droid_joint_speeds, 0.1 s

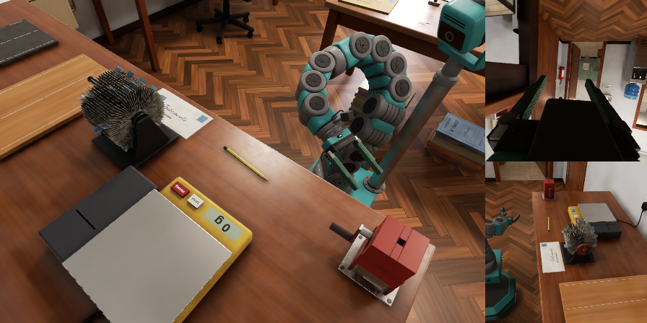R joints 53 -8 25 35 28 29 79, 274 121 798, 27 92 -28, -96 28 1, 80. Torso joints 159. Camera 833 139 1407, -50 -38 -78, -63 77 2

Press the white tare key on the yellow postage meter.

[0.02, 0.00, 0.01, 0.01, -0.03, -0.01, -0.02, 0.00, 0.092]
